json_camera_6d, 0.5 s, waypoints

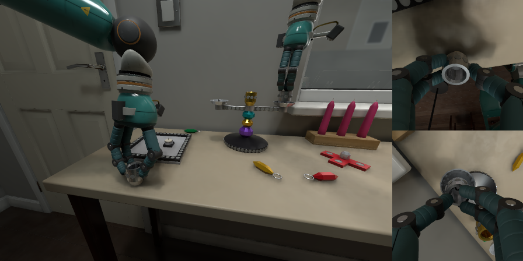R 261 -129 393, -1 94 34, -64 26 -72, 7, tips 0 -14 145, 12 10 145, -12 10 145. L -123 76 278, -8 98 18, 91 15 -40, 24, tips 0 20 145, 12 -20 147, -12 -21 146. Base. Head 10 20. Camera 202, 0 -94 -34
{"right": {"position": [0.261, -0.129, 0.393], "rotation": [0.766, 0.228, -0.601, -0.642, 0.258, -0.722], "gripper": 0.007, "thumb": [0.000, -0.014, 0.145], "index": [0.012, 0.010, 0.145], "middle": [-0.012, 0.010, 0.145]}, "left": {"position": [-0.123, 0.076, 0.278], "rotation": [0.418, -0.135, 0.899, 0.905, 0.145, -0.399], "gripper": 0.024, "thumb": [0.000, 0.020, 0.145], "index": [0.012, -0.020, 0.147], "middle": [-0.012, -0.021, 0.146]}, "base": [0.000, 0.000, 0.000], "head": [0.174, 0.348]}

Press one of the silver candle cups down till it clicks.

{"right": {"position": [0.263, -0.132, 0.392], "rotation": [0.772, 0.209, -0.600, -0.635, 0.264, -0.726], "gripper": 0.017, "thumb": [0.000, -0.016, 0.146], "index": [0.012, 0.022, 0.149], "middle": [-0.012, 0.021, 0.149]}, "left": {"position": [-0.120, 0.058, 0.277], "rotation": [0.342, -0.145, 0.928, 0.938, 0.119, -0.327], "gripper": 0.009, "thumb": [0.000, 0.009, 0.141], "index": [0.012, -0.010, 0.144], "middle": [-0.012, -0.013, 0.144]}, "base": [0.000, 0.000, 0.000], "head": [0.174, 0.348]}
